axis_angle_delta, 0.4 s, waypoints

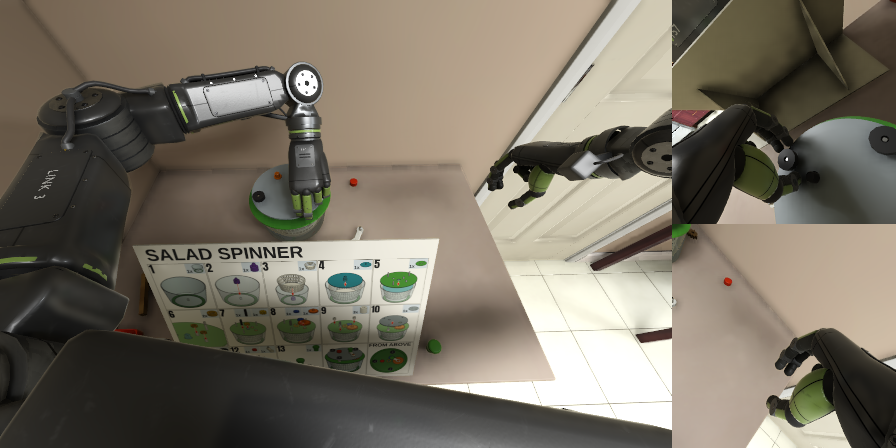R 453 -268 197, -1 0 -100, 90 45 -1, 33, tips 15 23 124, 24 71 125, 7 70 125, -10 40 66, -21 39 60. L 414 126 140, 1 0 -100, 97 23 1, 32, tips 15 -22 124, 24 -70 125, 6 -70 125, -10 -41 62, -22 -40 56. Base. Head 9 56. Camera 93 9 560, 55 8 -83, 15 -99 0

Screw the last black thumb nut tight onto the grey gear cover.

right position: 0.0 0.0 0.0; gripper: 3.3; thumb: 0.0 0.0 0.0; middle: 0.0 0.0 0.0; ring: 0.0 0.0 0.0; little: 0.0 0.0 0.0
left position: 0.1 0.0 0.0; rotation: -0.01 0.00 1.00 36.3; gripper: 3.1; thumb: 0.1 -0.1 0.0; index: 0.0 0.0 0.0; middle: 0.0 0.0 0.0; ring: 0.0 0.0 0.3; little: 0.0 0.0 0.2
base: 0.0 0.0 0.0
